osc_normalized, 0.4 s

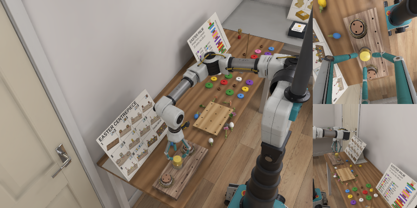R 414 184 120, 0 1 -100, -70 72 0, 54, tips 0 -33 199, 29 17 199, -29 17 200. Base. Camera -103 916 1388, 45 -55 -70, -83 -55 -10

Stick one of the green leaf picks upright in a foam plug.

[0.018, -0.081, 0.067, -0.003, 0.014, 0.014, 0.58, 0.000, 0.070, 0.000, -0.052, -0.038, 0.000, 0.063, -0.038, 0.000, 0.000, 0.000, 0.000]
